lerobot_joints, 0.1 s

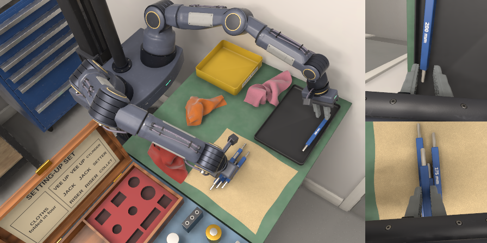R joints 9 56 16 64 -13 62 -84, 613 -138 50, -1 38 -93, 100 0 -1, 13. L joints 6 75 15 23 -36 61 -89, 779 249 42, 37 -1 -93, -93 2 -37, 24. Torso joints 525. Camera 889 -548 1091, -41 38 -83, 78 62 -10
{"right_j1.pos": 8.6, "right_j2.pos": 56.5, "right_j3.pos": 15.7, "right_j4.pos": 63.7, "right_j5.pos": -12.6, "right_j6.pos": 61.5, "right_j7.pos": -83.8, "right_grip.pos": 12, "left_j1.pos": 6.3, "left_j2.pos": 75.3, "left_j3.pos": 15.3, "left_j4.pos": 23.4, "left_j5.pos": -35.7, "left_j6.pos": 60.8, "left_j7.pos": -88.8, "left_grip.pos": 22, "t1.pos": 524.6}

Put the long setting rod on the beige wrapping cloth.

{"right_j1.pos": 8.6, "right_j2.pos": 56.8, "right_j3.pos": 15.6, "right_j4.pos": 63.8, "right_j5.pos": -12.6, "right_j6.pos": 61.1, "right_j7.pos": -83.7, "right_grip.pos": 0, "left_j1.pos": 6.3, "left_j2.pos": 75.5, "left_j3.pos": 15.3, "left_j4.pos": 23.0, "left_j5.pos": -35.7, "left_j6.pos": 60.9, "left_j7.pos": -88.9, "left_grip.pos": 22, "t1.pos": 524.6}
